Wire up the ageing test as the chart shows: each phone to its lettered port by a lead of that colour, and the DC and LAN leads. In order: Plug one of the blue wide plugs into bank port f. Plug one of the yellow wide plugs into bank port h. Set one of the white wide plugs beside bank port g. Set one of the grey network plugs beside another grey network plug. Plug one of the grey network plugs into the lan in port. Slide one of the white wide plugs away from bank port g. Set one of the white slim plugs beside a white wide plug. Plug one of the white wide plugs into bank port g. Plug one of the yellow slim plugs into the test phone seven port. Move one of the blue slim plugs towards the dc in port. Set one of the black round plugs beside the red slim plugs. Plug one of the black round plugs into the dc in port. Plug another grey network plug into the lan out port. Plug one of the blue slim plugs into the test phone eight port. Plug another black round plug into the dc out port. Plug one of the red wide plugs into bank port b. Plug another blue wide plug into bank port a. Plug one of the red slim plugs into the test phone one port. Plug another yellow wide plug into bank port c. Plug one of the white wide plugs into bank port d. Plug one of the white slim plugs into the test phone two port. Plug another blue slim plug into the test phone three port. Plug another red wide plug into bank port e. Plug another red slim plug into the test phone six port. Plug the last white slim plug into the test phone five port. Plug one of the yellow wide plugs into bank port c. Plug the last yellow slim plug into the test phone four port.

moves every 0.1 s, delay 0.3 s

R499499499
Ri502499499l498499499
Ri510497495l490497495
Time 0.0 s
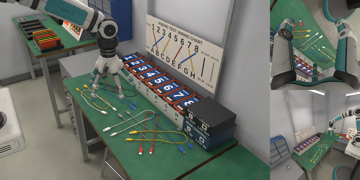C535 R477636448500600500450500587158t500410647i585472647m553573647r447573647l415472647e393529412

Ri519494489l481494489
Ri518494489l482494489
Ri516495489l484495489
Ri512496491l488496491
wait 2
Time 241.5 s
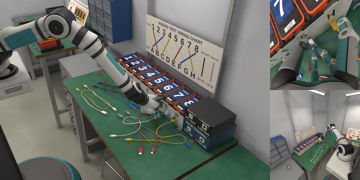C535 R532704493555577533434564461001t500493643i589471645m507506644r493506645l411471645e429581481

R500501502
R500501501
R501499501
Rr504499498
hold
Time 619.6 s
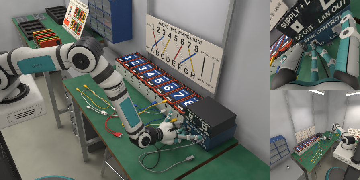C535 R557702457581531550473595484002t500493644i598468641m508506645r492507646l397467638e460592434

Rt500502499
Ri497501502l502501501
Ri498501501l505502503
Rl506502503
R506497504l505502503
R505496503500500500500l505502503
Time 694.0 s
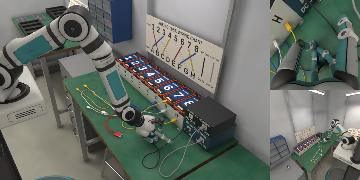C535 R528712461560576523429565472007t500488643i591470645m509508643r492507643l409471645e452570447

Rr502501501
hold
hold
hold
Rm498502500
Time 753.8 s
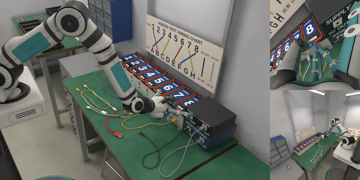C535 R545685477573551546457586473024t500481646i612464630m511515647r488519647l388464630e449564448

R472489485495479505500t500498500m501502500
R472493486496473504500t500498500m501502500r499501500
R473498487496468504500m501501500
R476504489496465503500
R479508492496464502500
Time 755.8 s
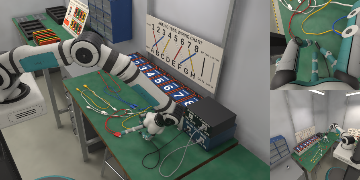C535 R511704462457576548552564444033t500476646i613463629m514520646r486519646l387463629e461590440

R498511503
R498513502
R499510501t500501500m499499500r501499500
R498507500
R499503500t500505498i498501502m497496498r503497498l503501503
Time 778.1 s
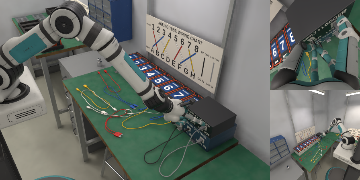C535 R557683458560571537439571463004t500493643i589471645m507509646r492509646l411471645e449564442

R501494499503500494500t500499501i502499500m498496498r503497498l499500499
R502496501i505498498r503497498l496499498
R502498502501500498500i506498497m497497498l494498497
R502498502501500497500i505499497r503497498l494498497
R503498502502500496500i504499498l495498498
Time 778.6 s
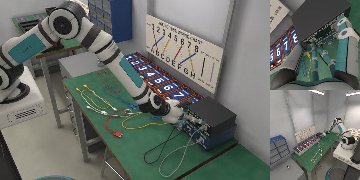C535 R556681457566563541446578467005t500493643i589471645m507510646r492509646l411471645e448564440

R503499503505499492500i503499498l497499498
R504500504508499487500
R506499504510500485500l499500499
R508498504510500484500
R505501503508500486500m497495498
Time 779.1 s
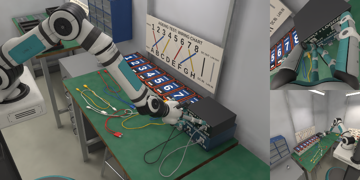C535 R556681457570557543452582470008t500492644i597469641m508512647r492511647l403468641e449566439

R501501501507500488500t500501499i498501501m497497498r503497498l501500501
Rt500502498i496501502m497497498r504497498l504501502
R499499499t500502499i495502503l506502503
R499499500500500499500t500496503i517494488m500503502r500503502l484495488
Rt500499503m498500502r502501502
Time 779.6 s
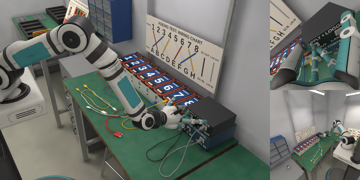C535 R559681459580531550474595483002t500493644i597468641m506507645r493507645l402468640e454575436

Rt500500503r502499502
Rt500503501m496497500r503497500
Rt500504500m495495501r505495501
Rt500504498i500501500m496496497r504497497l500500501
Rt500507496i497501503m494493495r507493495l504501504
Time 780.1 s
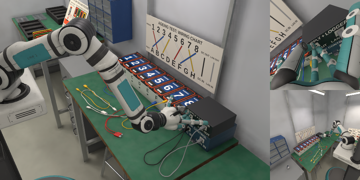C535 R559681459581529551476596484003t500492646i611464631m507508647r493508647l389464631e455576436

Rt500508495i494502505m493493494r508493494l506502505
Rt500504498i494502505m495496498r505496498l507502506
Ri494502505
Ri494502504l500500499
Rt500504498
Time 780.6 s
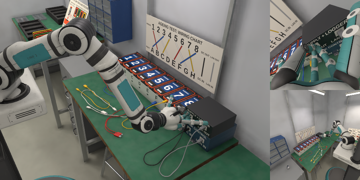C535 R559681459581529551476596484000t500494646i610464632m506505648r494505648l391465633e455576436

hold
Rl496499497
Rm496496497
hold
hold
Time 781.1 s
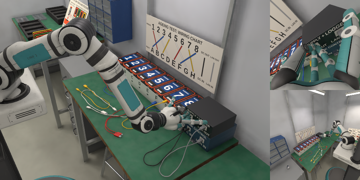C535 R559681459581529551476596484000t500494647i601467638m506505649r494505649l399467639e455576436

hold
hold
hold
hold
Rr504497497
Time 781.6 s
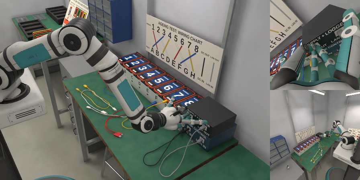C535 R559681459581529551476596484000t500494647i601467638m506505649r494505649l395466637e455576436

hold
hold
R493497496m496497497l498499498
R486495492t500503498i503499498l496499497
R479494487498500504500t500499499i507498495m499501498r501501498
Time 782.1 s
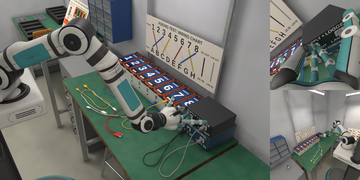C535 R559681459581529551476596484000t500494647i601467638m506505649r494505649l395466637e455576436

R474495484494500510500t500499500i511497492
R471496481488500519500t500496500m501504498r499504498l496499497
R470500480485500525500t500498500i505498496m499501499r501501499l496499497
R474503481485500524500t500496500m501503500r499503500l496498496
R479508483486500520500t500493500m502505500r498505500l496498496
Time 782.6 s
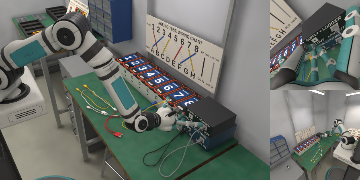C535 R553680455580534550471594482001t500493646i606466635m507506648r493506648l393466635e450569434

R482510485488500518500t500493500m503506500r497506500
R482513485489501517500t500495500r498505500
R483515484490501515500
R482518485490500514500l499500499
R482519485490500515500t500499500
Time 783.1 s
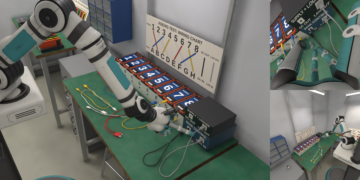C535 R537684444557574535437567460013t500485646i613463629m509511646r491511646l389464631e441556435

R482519485491500515500
R482519484491500514500
R482522484491500515500l498499498
R482525484491500516500
R485526487492500513500
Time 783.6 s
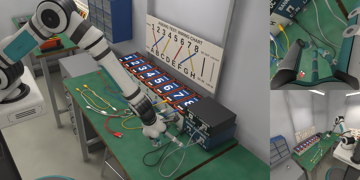C535 R528694435534592520422540451019t500483646i613463629m510514647r490514647l389464631e443558435

R492524493l499500499
R496518498
R495512499
R490506497
R484502495
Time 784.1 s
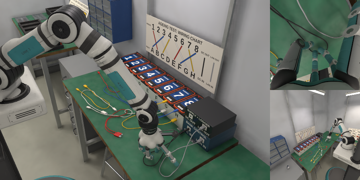C535 R520708428513599508416515448019t500482646i613463629m510514647r490514647l387463629e449566435

R481499494
R479500494m500501500
R479500496
R478499498500500501500
R478499500r498503501
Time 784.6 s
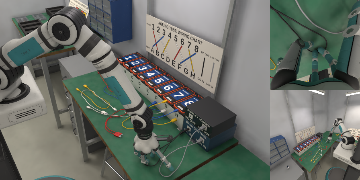C535 R514711426513599508416515448019t500482646i613463629m510514647r490514646l389464631e449566433

R478500501r497505502
R478500502r499502501
R478499504m501503501
R479499507m501506502
R480500511m501507503
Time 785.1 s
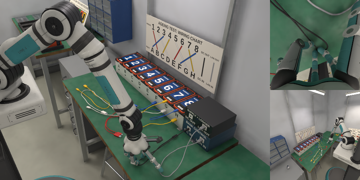C535 R503712425512599508416515448018t500482646i613463629m510512646r490514646l389464631e445562432

R482499513m501504501
R483499514m500501501
R485499512m500501500
R489497508m500501501
R494491504t500497500m502503500r498502500
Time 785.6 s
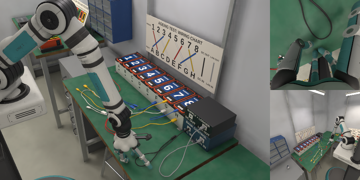C535 R493711429512599508416515448020t500482646i613463629m511515647r490514646l389464631e442558434

R499482500m501502500
R501477498t500497500m502502500r498503500
R501480498t500498500
R501487498
R500494499
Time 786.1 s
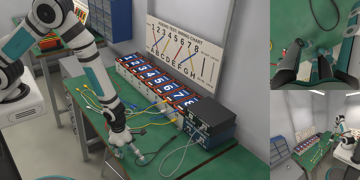C535 R489708433512599508416515448024t500480646i613463629m512517647r489516646l389464631e439553437

hold
hold
R503499501499496500500
R508499503498491499500m499499500
R515500505497483499500t500501500r500499500
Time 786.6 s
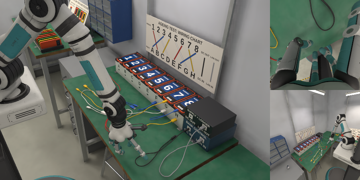C535 R489702432512599508416514448028t500478646i613463629m513518647r487518647l389464631e435550437

R522500507497477500500r501499500
R526499509497473500500t500502499m498497499r501498499l499500499
R526499509496471500500t500505498i497501503m497495498r503496498l502500501
R527499509496471500500t500499500i500500499m500499500r501500500l498499498
R527500509497471500500t500502500i499500500m499498499r501498500l498499498
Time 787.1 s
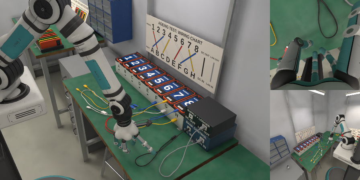C535 R496702434511599507431512429026t500479646i613463629m512517647r487517647l389464631e438552439

R527499509497471500500t500499501i501500498m501501500r499501501l496499496
R527499509497471501500m499500500
R527500509497472501500t500503499i503499498m498497499r502497499l499500499
R528500509497472501500t500502501i504499496m499499501r501498501l497499497
R529499509497470501500t500501500m500499500r501499500
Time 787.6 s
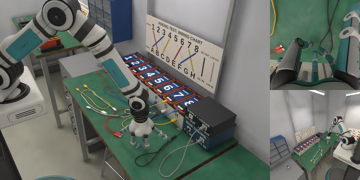C535 R511702439507600505478506403021t500481646i608465633m511514646r489515646l390464632e445559442

R530499510498469501500t500504498i499500501m498497498r502497498l499500499
R529499510498470501500t500501500i502499499m500501500r501500500l496499497
R526499509498473501500t500503499i499500500m499499499r502498499l497499497
R518499506499480500500t500504498i497501502m498497498r503496498l500499500
R511500504499488500500t500505497i494502505m497496498l506502505
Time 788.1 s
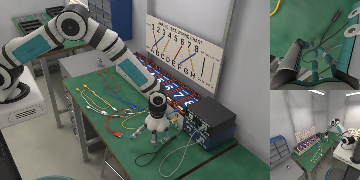C535 R527703444502600502533501406016t500484646i612464630m509512646r490513646l391465633e452569446

R505499502500495500500t500497501i504499496m502502501r498502501l498499498
Rt500498501i506498494m501502501r499501501l498500498
R499499499500500499500t500502499i504499497m499499499r501499499l502501501
Ri499500501r503497498l506502505
Ri496501503l506502505
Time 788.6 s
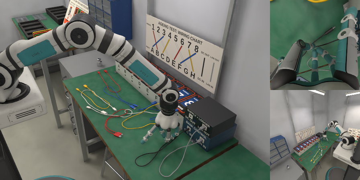C535 R536703448500600500561500421009t500488644i604466637m508510644r493510644l392465634e456576448

Ri495502504l506502505
Rt500494504i507498493m502504503r498504503l493498494
R499501501t500495503i509497492m502503502r498503502
R499504502t500500501i505498496m499500500r501500500l495498496
R499508503500499500500t500499501i504499496m501502501r499501501l496499497
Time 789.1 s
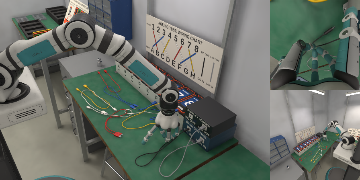C535 R536703447501600500561500421006t500490643i604466637m508509644r493509644l396466637e456576448

R499512503t500502499i500500499m499499499r501499499l500500499
R499513503500499500500t500498501i501500499m501501501r499502501l499499498
R499512502m500500501l498499498
R499510501i502499498
R499508500i504499496
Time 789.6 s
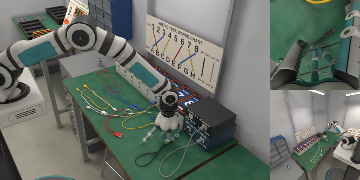C535 R536706448501600500562500422012t500486646i610464632m509512645r492511646l389464631e457579449

R499504500l498500498
R499503500
hold
Rt500503500i503499497m498498500r501498500
Rt500504500m497496500r502497500l498499498
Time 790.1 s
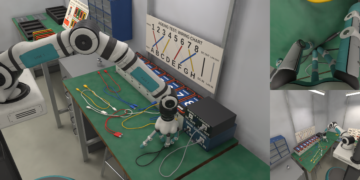C535 R536712449501600500563500422014t500485646i610465632m509512646r492512646l387463629e458582449

Rt500504500
Rt500504500m497496500r503496500
Rt500504500m497496500r503496500
Rt500504500m496495501r501499500
Rt500504500m495494501
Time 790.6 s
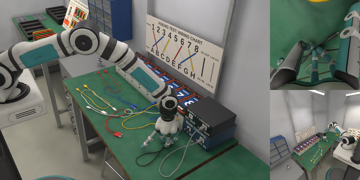C535 R536712449501600500563499422009t500488646i610465632m507509647r492511647l389464631e459582449

Rt500504500m495494500
Rt500505500m496494499r501500499
Rt500507500r502500499
Rt500508499m499497499r503498499
Rt500512492i502499498m494490494r508492495l501500500
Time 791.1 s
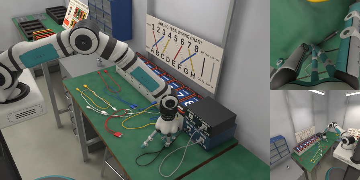C535 R537711449501600500562499422002t500493647i610465632m503505650r491510648l388464630e459582449

Rt500519486i499500501m489484489r512486490l503501503
R496503500t500523482i496501504m486479485r514483487l506502505
R494502499t500522484i494502505l506502505
R489502497t500521485i494502505l506502505
R484501495i494502504r512488490l506502504
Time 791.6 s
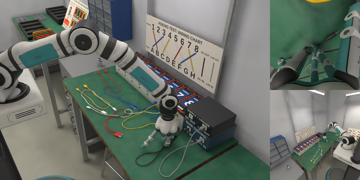C535 R537711449501600500563499422000t500495648i609465633m503505650r492508647l391465633e458582449

R479501493m485479485l504501503
R477501491500501501500i497501502l503501502
R476501491500502501500i495502503l503501502
R476501491i494502503l502501501
R476501491500501501500l502501501
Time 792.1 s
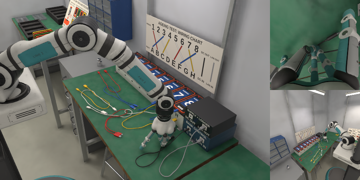C535 R531711447501600500563499422000t500497647i600468639m504506650r493505646l400467639e457578448

R476501491500501501500i496501502l502501501
R479502492i495501502l503501502
R485502495500501501500i495501502l504501502
R490503497
hold
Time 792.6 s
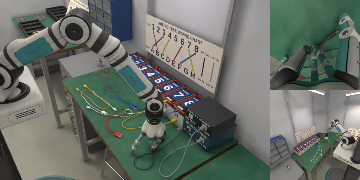C535 R520711443501600500561500421000t500496647i594470643m504506650r493505646l403469642e453571446

Rl502501501
Rl502501501
Rl502501501
Rl502500501
hold
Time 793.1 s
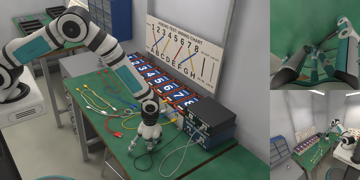C535 R517711441501600500560499420000t500496647i589471645m504505650r493505646l407470644e452569445

Rl502500500
Rl501500500
hold
hold
hold
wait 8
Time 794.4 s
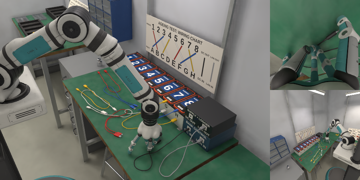C535 R517711441501600500560500420000t500496647i589471645m504505650r493505646l411471645e452569445

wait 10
Rt500520486i501500500m486480486r512489490
Rt500511491i508498496m493490493r508494494l492498496
Rt500497497i517495490m500500495r502503498l487496492
Rt500489501i517495489m504506497r499507501l483495489
Rt500490500i512496491m505508498l485495489
R498501500500500500500t500493501i509497492m506509499r499506502l488496491
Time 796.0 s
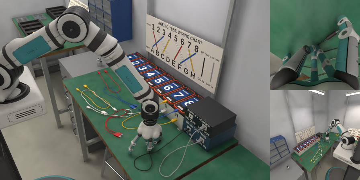C535 R517711441501600500560500420000t500496647i591470644m504505650r493505646l409470644e452569445

Rm503505499r498506502
R499500500i503499497
R499499500t500499500r496508503
R499496500
R499492499t500497500i501499499m501501501r495510504
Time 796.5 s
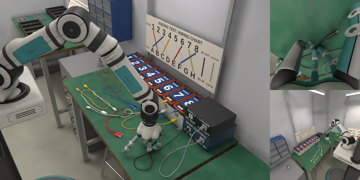C535 R516712441501600500560500420012t500485647i611464630m510513646r493508645l388463630e452570445

R499487499r496507502
R499482500500501500500t500497500m501502501r498501500
R500481501501503499500t500497500i500500501m502503500r499499499
R501484502503506498500m501502500r500498499
R502490503507513496500t500498500i500500501m502502500r500500499
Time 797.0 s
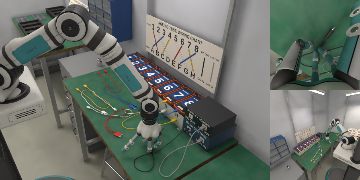C535 R516709441500600500560500420021t500483647i612463629m511514647r488518648l387463629e451567445

R503495505511519495500t500498500m501502500
R505498505513524495500r499501500
R505500506514526496500t500498500i501500499m501502500r499501500
R506501505515526496500t500499500r499501500
R505501505516526497500t500499500r499501500
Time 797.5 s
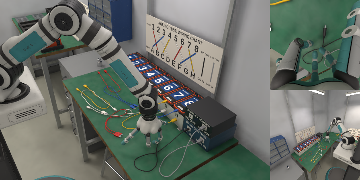C535 R517702443507599509544505410026t500479647i612463630m512517647r488517646l387463629e447562443

R505500504517526498500
R505500504518526499500t500499500m501501500r499501500
R505500504519525501500i503499497
R505500503519525501500t500499500r499501500
R505500502520524501500
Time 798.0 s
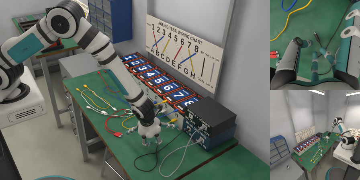C535 R521703447522593530498531405030t500477647i611464631m513519647r487518647l387463629e447563438

R504501501519520502500
R503500501514515501500
R502500501509509500500
R500499501504504500500
R499499500
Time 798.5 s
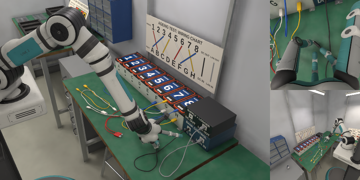C535 R525703449536580547459560431032t500476647i612464630m514519647r486519647l387463629e449567432

hold
hold
R500500500500494500500
R501502500500487500500
R501503500500483500500
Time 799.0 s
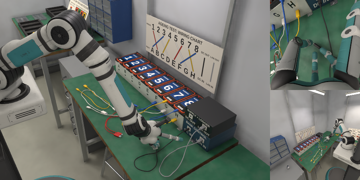C535 R525703449540576550453564440032t500476647i612464630m514519647r485519647l387463629e449568430

R501504500500482500500
R501503500500481500500
R501504500500482500500
R501506500500486500500
R500508501500492500500t500501500i501500499m499499500r501499500
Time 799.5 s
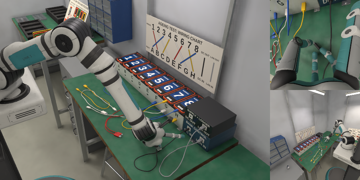C535 R526705449526577559470564429032t500476647i612463630m514519647r485519647l387463629e452574428

R499507501500496500500t500503499i500500499m498497499r502498499l501500501
R499505500t500501500i501500499m499499500r501499500l500501500
R499503500l500501500
R499501500t500503499i501500499m498498499r502498499l501500501
R499501500t500507497i498501502m496495498r504496498l503501503
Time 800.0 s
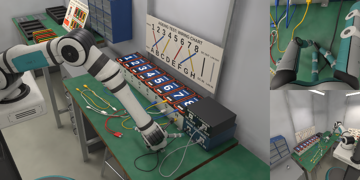C535 R526709449514577563484564425029t500478646i610464631m513518646r487518646l387463629e455582427

R499502500t500505498i495502504m497497498r503497498l506501505
R499501499t500504498i494502505m497497498r503497498l507502506
R499501499t500501500i494501504m499499500r501499500l507502505
R499501499t500502500i494502504m499499500r501498500
R498501498t500500501m500501501r500500501l503501502
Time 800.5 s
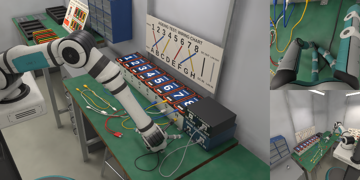C535 R526710449514577563484564425019t500483644i607465634m511514645r489515645l392465633e456583427

R498502498t500502499i494502503m498499499r501499500l505502503
Rt500501500i494502504m499501500r501501501l506502504
R498502499t500502499i494502503m498500500r501501500
R498502499t500500501i495502503m499502501r501502501l504501502
Rt500502499i497501501m497501500r501501500
